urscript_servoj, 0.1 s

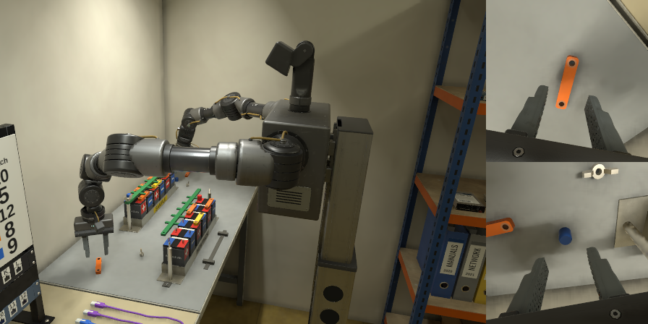R joints 90 42 -124 47 -47 21 99, 664 -542 67, 26 3 -97, -12 99 0, 46. L joints 92 14 -123 63 -62 16 84, 632 210 58, 0 0 -100, 86 51 0, 44. Torso joints 776. Base. Camera -12 1121 749, 19 -92 -33, -98 -21 5
servoj([1.5627, 0.7329, -2.1629, 0.8150, -0.8279, 0.3650, 1.7293]) # right
rq_move(148) # right
servoj([1.6099, 0.2401, -2.1399, 1.1038, -1.0742, 0.2772, 1.4633]) # left
rq_move(153) # left
set_torso([0.776])
set_base([0.000, 0.000, 0.0000])

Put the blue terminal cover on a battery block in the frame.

servoj([1.5603, 0.7312, -2.1616, 0.8136, -0.8263, 0.3635, 1.7312]) # right
servoj([1.6096, 0.2394, -2.1401, 1.1027, -1.0743, 0.2780, 1.4628]) # left
